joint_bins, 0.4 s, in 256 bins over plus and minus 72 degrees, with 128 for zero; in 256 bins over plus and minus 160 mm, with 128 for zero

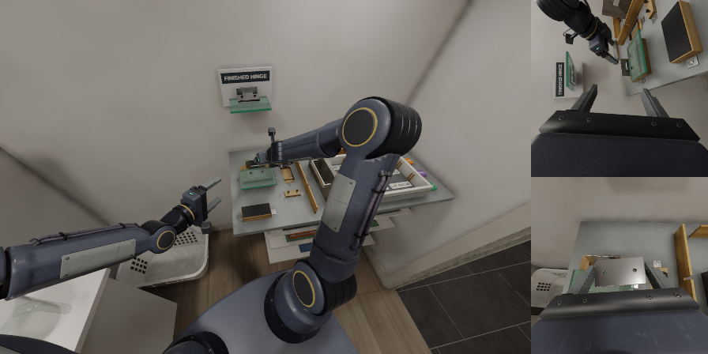R joints 8 19 -3 111 87 -13 79, 559 -333 121, 69 -14 -71, -20 -98 0, 90. L joints 6 34 32 127 -30 -29 72, 447 -76 173, 52 -81 -28, -15 24 -96, 80. Torso joints 542. Base. Head -29 48. Camera 42 -39 655, 58 -33 -74, -49 -87 0

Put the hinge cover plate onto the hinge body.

117 131 135 143 107 103 171 185 128 128 128 128 128 128 128 185 128 128 128 128 128 128
